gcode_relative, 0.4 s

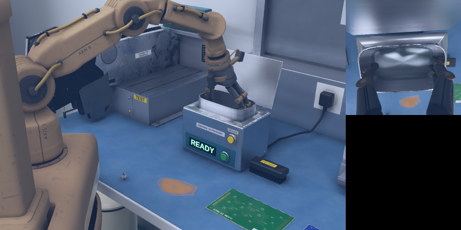R 318 -419 1018, 23 -25 -94, -71 -70 1, 101, tips 0 -57 122, 10 58 123, -10 58 123. Camera -677 -239 1436, 91 -4 -41, -4 -100 0

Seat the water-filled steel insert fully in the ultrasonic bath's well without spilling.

G91 G1 X-0.4 Y-0.5 Z-25.1 A0.0 B0.0 C0.0 S105.9
